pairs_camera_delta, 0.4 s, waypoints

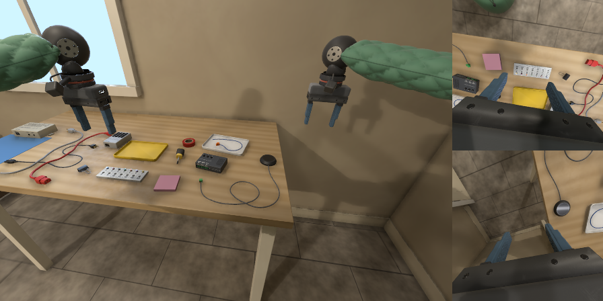R 318 -99 644, -2 85 53, -97 -14 19, 70. L -375 -67 554, 0 85 53, -97 -13 21, 80. Camera 467, 0 -85 -53

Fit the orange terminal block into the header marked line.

R: position x=-36 y=-6 z=+5 rotation rx=+0.0 ry=-4.8 rz=+11.5 grip=-41 | L: position x=+108 y=-6 z=+100 rotation rx=+0.2 ry=+5.6 rz=+3.7 grip=-58
